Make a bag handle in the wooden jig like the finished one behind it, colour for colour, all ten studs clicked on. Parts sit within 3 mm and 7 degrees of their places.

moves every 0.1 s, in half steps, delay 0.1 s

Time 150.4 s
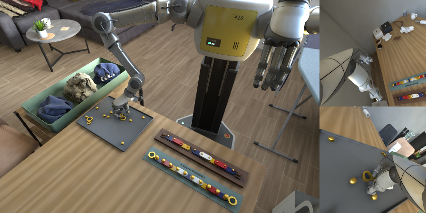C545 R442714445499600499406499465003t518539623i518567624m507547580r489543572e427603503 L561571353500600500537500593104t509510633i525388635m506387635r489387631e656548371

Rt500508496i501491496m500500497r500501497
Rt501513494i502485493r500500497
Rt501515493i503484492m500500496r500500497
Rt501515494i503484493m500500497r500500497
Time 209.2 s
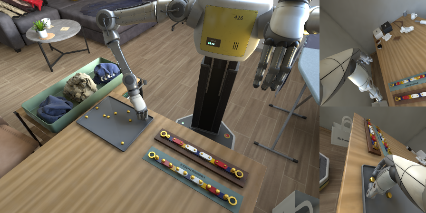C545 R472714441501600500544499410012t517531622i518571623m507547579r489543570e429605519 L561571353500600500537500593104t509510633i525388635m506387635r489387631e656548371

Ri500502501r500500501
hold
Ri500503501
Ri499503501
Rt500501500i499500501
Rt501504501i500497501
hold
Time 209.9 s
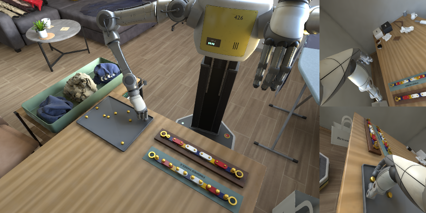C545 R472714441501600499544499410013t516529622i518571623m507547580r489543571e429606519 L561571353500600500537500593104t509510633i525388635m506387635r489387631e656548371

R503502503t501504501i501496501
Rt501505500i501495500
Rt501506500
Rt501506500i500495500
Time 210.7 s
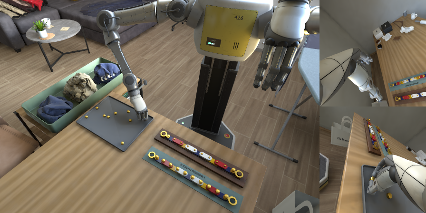C545 R472714441501600499544499410003t518538623i518567624m507547580r489543571e429606519 L561571353500600500537500593104t509510633i525388635m506387635r489387631e656548371

Rt500506498
Rt500505498m500500497r500500497
Rt500505498m500500497r500500497
Rt500505498m500500497r500500497
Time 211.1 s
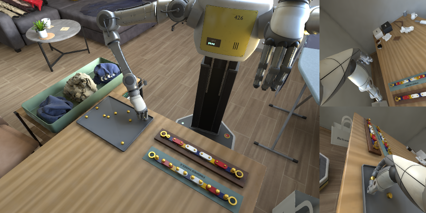C545 R472714441501600499544499410002t518539622i518567623m507547576r489543568e429606519 L561571353500600500537500593104t509510633i525388635m506387635r489387631e656548371

Rt500505498m500500497r500500497
Rt500505499m500500497r500501497
hold
Rt500505499m500500497r500501497
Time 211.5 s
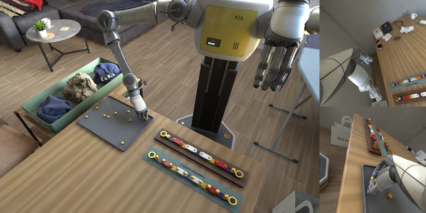C545 R472714441501600499544499410002t518539622i518567623m507547573r489544564e429606519 L561571353500600500537500593104t509510633i525388635m506387635r489387631e656548371

Rt500505498m500500497
Rt500505498r500501498
Rt500505498m500501498
R500496503t499505498r500502499
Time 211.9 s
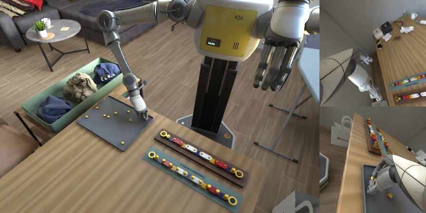C545 R472714441501600499544499410002t518539622i518567623m507547569r489545561e429606519 L561571353500600500537500593104t509510633i525388635m506387635r489387631e656548371

R500490503t499505498
R501482501t499505498
R504474501501502501500t499506498
R508468497501506501500t499506498
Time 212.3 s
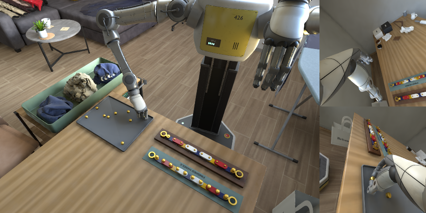C545 R472713441501600499544499410002t518539622i518566623m507548568r489547560e429605519 L561571353500600500537500593104t509510633i525388635m506387635r489387631e656548371

R514462491500506500500t499506498
R523458483500506500500t499506498i501493497
R534458474500508500500t499506498
R551464462500508500500t499506498e493494448
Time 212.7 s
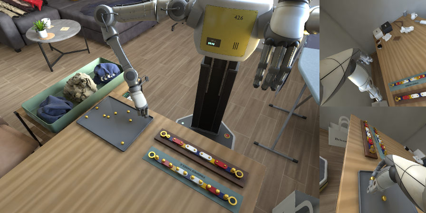C545 R475705439500600500540500409002t518539622i518566623m507548568r489547560e428599517 L561571353500600500537500593104t509510633i525388635m506387635r489387631e656548371

R563472452500506500500t499506498e494508432
R574480443500506500500t499506499e498524419
R582488437500506500500t499506498i501494498
R585492434499506501500t499506498
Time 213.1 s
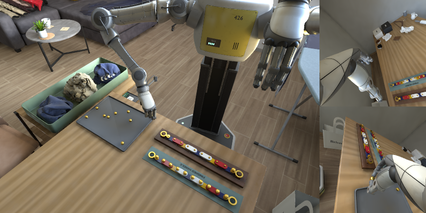C545 R487700429500600500535500406002t518539622i518566623m507548568r489547560e427600504 L561571353500600500537500593104t509510633i525388635m506387635r489387631e656548371

R586496435499506501500t499507498
R588498434500506500500t499506498e528554398
R586498433500506500500t499506498e536550395
R586498433499508501500t499506498e542548398
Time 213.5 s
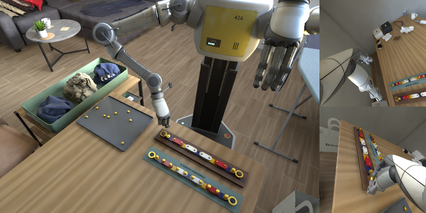C545 R505699414500600500531500405002t518538622i518566623m507548568r489547560e431612484 L561571353500600500537500593104t509510633i525388635m506387635r489387631e656548371

R585498434499508501500t499506498e549546402
R585496434497506500500t499506498e555540404
R585496434499506499500t499506498e561536407
R586498433500508500500t499506498e567534409
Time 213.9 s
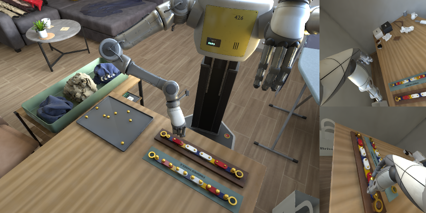C545 R523699400500600500526500403002t518538622i518566623m507548568r489547560e441621463 L561571353500600500537500593104t509510633i525388635m506387635r489387631e656548371

R585498434499508501500t499506498e573530415
R585496434497506500500t499506498e576524420
R585496434497506500500t499506498e579520426
R582498434500506500500t499506498e582518431
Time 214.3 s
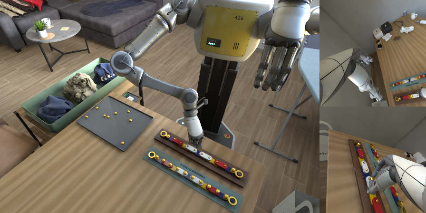C545 R541699385500600500521500402002t518538622i518566623m507548568r489547560e456627444 L561571352500600500537500593104t509510633i525388635m506387635r489387631e656548371

R581498436499506499500t499506498e584516438
R575498441497508500500t499506498e580514446
R570500447497508500500t499506498e577512454
R557502455499506499500t499506498
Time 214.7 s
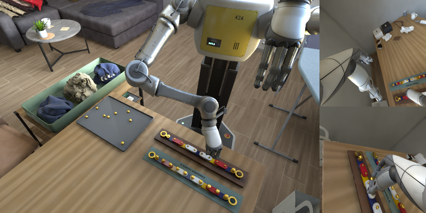C545 R558699371500600500516500401002t518538622i518566623m507548568r489547560e473630431 L561571352500600500537500593104t509510633i525388635m506387635r489387631e656548371

R547504464499506499500t499506498
R531508475497506500500t499506498
R521508484497504500500t499506498
R510504493t499506498
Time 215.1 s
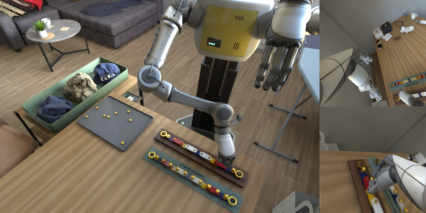C545 R569701362500600500511500401002t518538622i518566623m507548568r489547560e486633425 L561571352500600500537500593104t509510633i525388635m506387635r489387631e656548371

Rt499506498
Rt499506498
Rt499506498
Rt499506498
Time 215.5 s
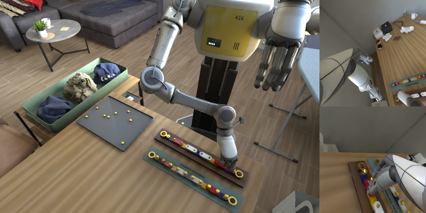C545 R570701361500600500511500401002t518538622i518566623m507548568r489547560e488634424 L561571352500600500537500593104t509510633i525388635m506387635r489387631e656548371

Rt499506498
R497498503t499506498
R496498504t499506498
Rt499506498
Rt499506498
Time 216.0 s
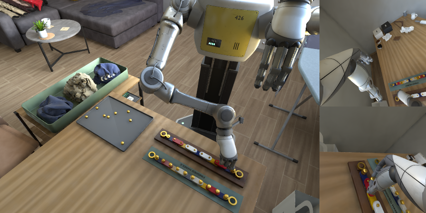C545 R570701361500600499511499401002t518538622i518566623m507548568r489547560e487634425 L561571352500600500537500593104t509510633i525388635m506387635r489387631e656548371

Rt499507498
Rt499507498
R500502500t499506498
R503510497t499506497
R504514498t499506497
R500516500t498506498
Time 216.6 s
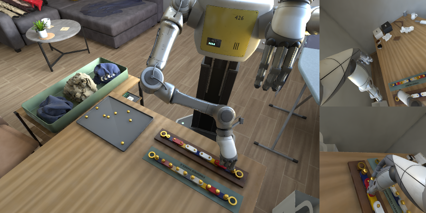C545 R570703361500600499511499401002t518539622i518566623m507548568r489547560e488634425 L561571352500600500537500593104t509510633i525388635m506387635r489387631e656548371

R499514501t498506498e506502500
R499510504t498506498
R500508503t498506498
R500508503t498506498
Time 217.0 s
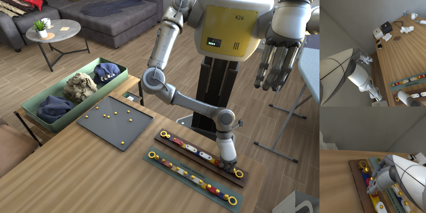C545 R570706361500600499511499401002t518538622i518566623m507548568r489547560e489635425 L561571352500600500537500593104t509510633i525388635m506387635r489387631e656548371

Rt498506498
R499500501t498507498
Rt498506498
Rt498507498
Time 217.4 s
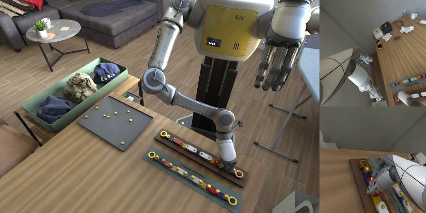C545 R570707361500600499511499401002t518538622i518565623m507548568r489547560e490636425 L561571352500600500537500593104t509510633i525388635m506387635r489387631e656548371

Rt498507498
Rt499503499i500497499
Rt500500499i500499500
Rt500499500i500501500
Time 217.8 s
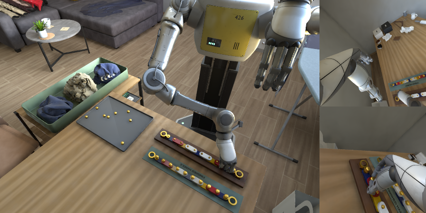C545 R570707361500600499511499401003t518538622i518565623m507548568r489547560e490636425 L561571352500600500537500593104t509510633i525388635m506387635r489387631e656548371

hold
Rt500499500i500501500
Ri500502500
Rt499495500i499506500m500500501
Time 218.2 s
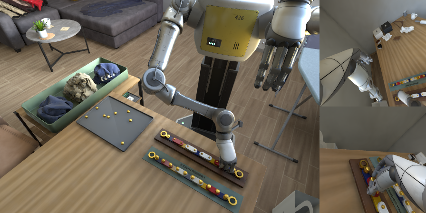C545 R570707361500600499511499401005t517537622i518567623m507548568r489547560e490636425 L561571352500600500537500593104t509510633i525388635m506387635r489387631e656548371

Rt499492500i499507500m500499506r500498505
Rt499494500i499504500r500497507
Rm500500506r500497507
Ri500499500m500500506r500499506
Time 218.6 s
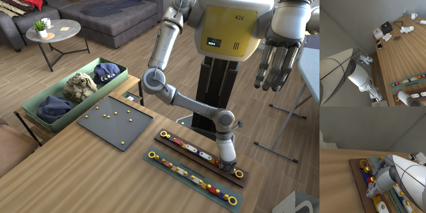C545 R570707361500600499511499401014t516530622i517573623m507547573r489545565e490636425 L561571352500600500537500593104t509510633i525388635m506387635r489387631e656548371

R500496503m500500506
R500490503r500500503
R499480501
R493468505500502500500
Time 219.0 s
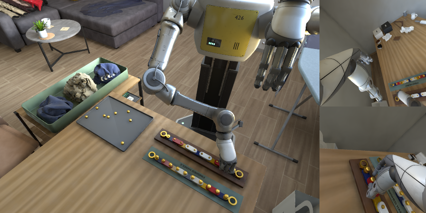C545 R570706361500600499511499401014t516529622i518572623m507547579r489544570e489636425 L561571352500600500537500593104t509510633i525388635m506387635r489387631e656548371

R486458512
R467458524500504500500e462478503
R445466536500506500500e443480515
R426476549500508500500e428486531
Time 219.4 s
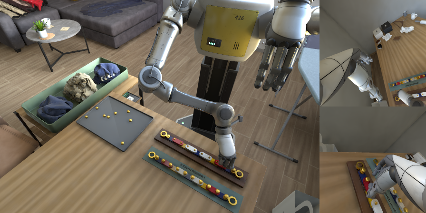C545 R567699363500600499509499400014t516529622i518572623m507547580r489543571e484632425 L561571352500600500537500593104t509510633i525388635m506387635r489387631e656548371

R413486556503508500500e420490546
R408492562501506501500e417492555
R404496564501506501500e416492565
R402500565500508500500e417488570
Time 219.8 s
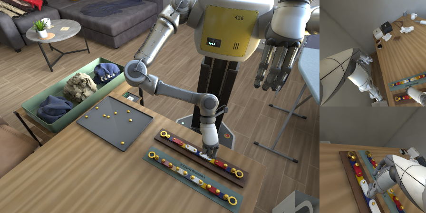C545 R550695374500600499504499400014t516529622i518572623m507547580r489543571e468630435 L561571353500600500537500593104t509510633i525388635m506387635r489387631e656548371

R402502565500508500500
R402502565501506501500
R404500564503506500500e429474584
R404500564503508500500e433468585
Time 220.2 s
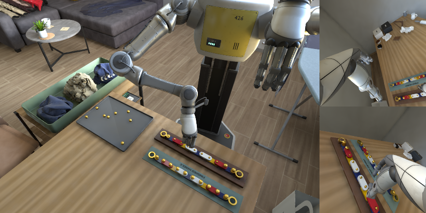C545 R529695387500600499498499400014t516529622i518572623m507547580r489543571e451628451 L561571353500600500537500593104t509510633i525388635m506387635r489387631e656548371

R404500564501508501500e437464589
R404500564500506500500e445462593
R404498564500506500500e449456597
R405500565501508501500e458456597
